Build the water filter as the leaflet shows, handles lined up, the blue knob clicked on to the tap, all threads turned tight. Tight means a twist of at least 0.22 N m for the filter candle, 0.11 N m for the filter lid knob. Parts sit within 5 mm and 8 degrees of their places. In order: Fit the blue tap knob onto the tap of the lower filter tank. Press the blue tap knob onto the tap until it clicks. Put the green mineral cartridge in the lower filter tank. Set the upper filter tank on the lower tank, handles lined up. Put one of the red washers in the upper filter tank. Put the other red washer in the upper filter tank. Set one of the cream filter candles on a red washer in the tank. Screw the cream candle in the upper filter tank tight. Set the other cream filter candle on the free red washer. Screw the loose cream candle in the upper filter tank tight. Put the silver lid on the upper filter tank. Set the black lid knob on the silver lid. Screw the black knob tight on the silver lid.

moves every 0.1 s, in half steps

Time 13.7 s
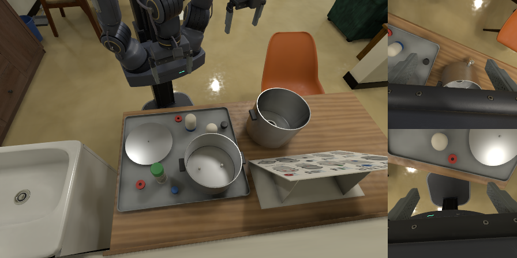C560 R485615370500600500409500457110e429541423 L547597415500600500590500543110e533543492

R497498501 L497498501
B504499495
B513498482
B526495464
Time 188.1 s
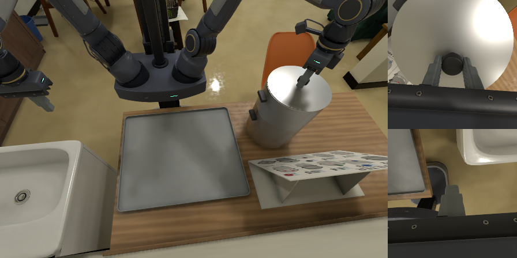C560 R390615335500600500401500489000e389541411 L593609357500600500572500569032e548548421

L499504502500616500500
L499504502500616500500
L499504502499618502500
L499504502499616502500
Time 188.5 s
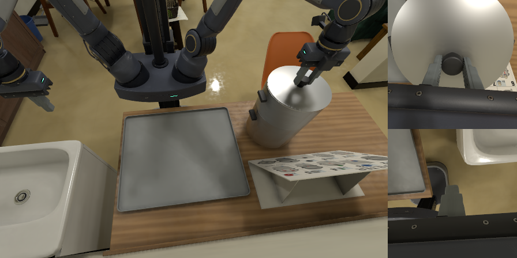C560 R390615335500600500401500489000e389541411 L593609357500600500600500493032e548548422

L499504502500616500500
L499506502502616501500
L499506502501616503500
L499506502499616502500
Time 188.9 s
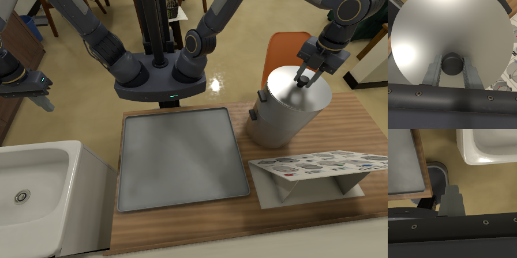C560 R390615335500600500401500489000e389541411 L593609357500600500561500421032e549548422

L499506502499618502500
L499506502502610501500
L499504502502586501500
L499504502502556501500
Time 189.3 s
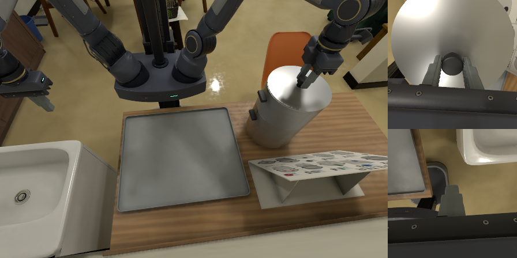C560 R390615335500600500401500489000e389541411 L593609357500600500497500400032e550548423

L499504502502552501500
L499504502502558501500
L499504502502558501500
L499504502500548500500
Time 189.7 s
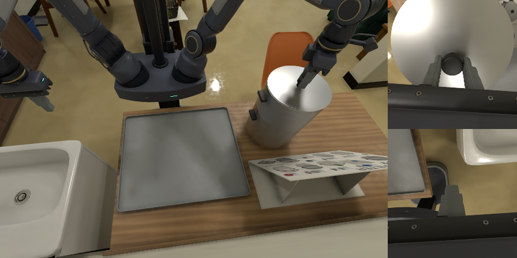C560 R390615335500600500401500489000e389541411 L593609357500600500461500408032e550549423

L499504502500540500500
L499504502500534500500
L499504502500526500500
L499504504500520500500
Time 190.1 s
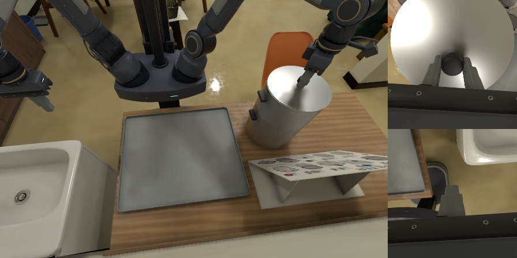C560 R390615335500600500401500489000e389541411 L593609357500600500443500418032e550549423

hold
hold
hold
L499498502500500500500
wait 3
L499498502500500500510
hold
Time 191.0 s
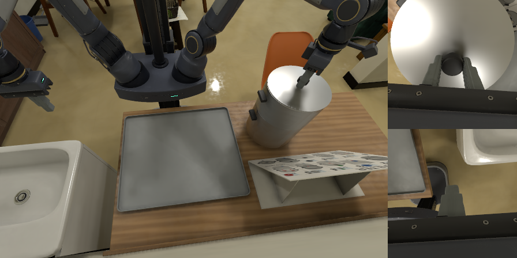C560 R390615335500600500401500489000e389542412 L593609357500600500440500420032e550549423

hold
hold
L499498502500482500500
L499498502500440500500
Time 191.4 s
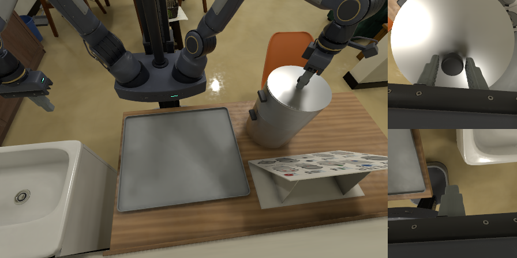C560 R390615335500600500401500489000e389541412 L593609357500600500443500417042e550549423

L497498501500404500500
L497498501500388500500
L499498502500400500482
L499498502500442500500
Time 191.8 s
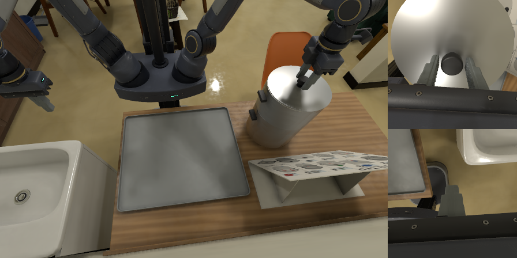C560 R390615335500600500401500489000e389541412 L593609357500600500511500401042e549548423

hold
hold
hold
hold
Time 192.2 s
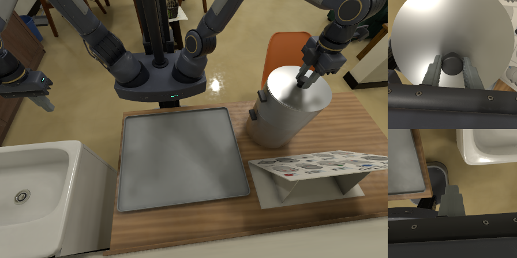C560 R390615335500600500401500489000e389541412 L593609357500600500519500402032e549548422

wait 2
L499502502500506500500
L499504502500510500500
L499504504500510500500
L499504502500510500500
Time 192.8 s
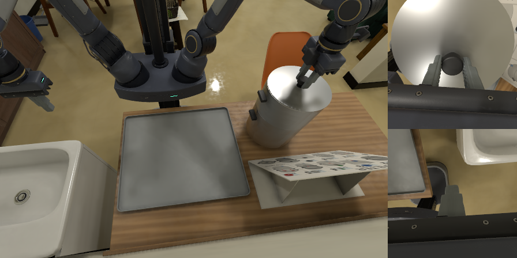C560 R390615335500600500401500489000e389541412 L593609357500600500515500401032e550548422

L499504502
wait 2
L499502502
L499498502500502500512
hold
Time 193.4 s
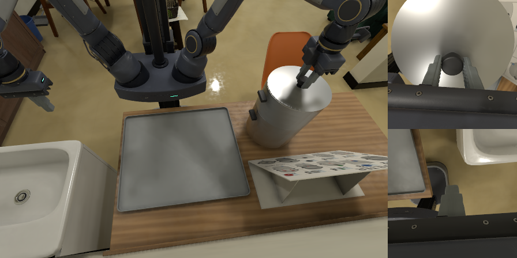C560 R390615335500600500401500489000e389541411 L593609357500600501513501401032e550548422

hold
hold
L499494504
L499474504
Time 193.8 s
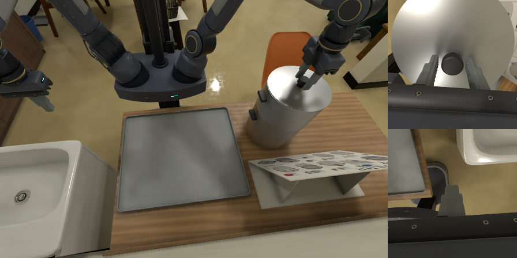C560 R390615335500600500401500489000e389542412 L593609357500600501512501401044e550548422

L495450507
L483428515
L472416528
L456422543
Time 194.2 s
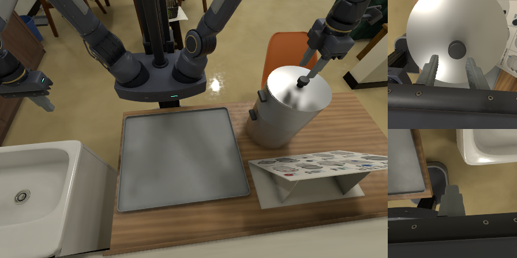C560 R390615335500600500401500489000e389541412 L590595360500600500512500401044e547547425

L442438557
L430460565
L424472569
L424482569
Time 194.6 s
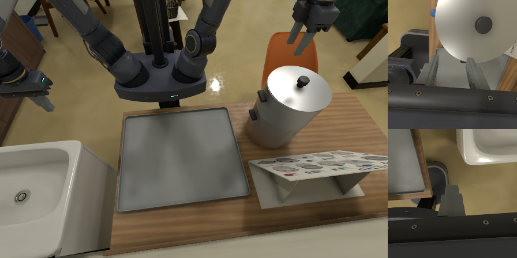C560 R390615335500600500401500489000e389541412 L576586372500600500512500401044e537543438

L429486567500498500500
L442490555
L458492542
L478496524
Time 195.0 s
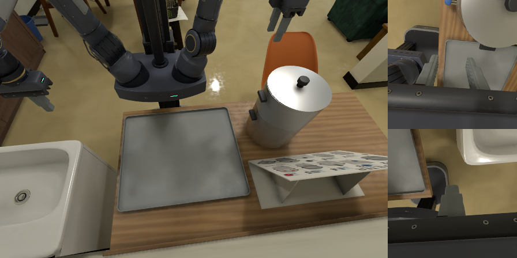C560 R390615335500600500401500489000e389541411 L564584384501600500513500401044e528542451

L493498508
hold
hold
hold
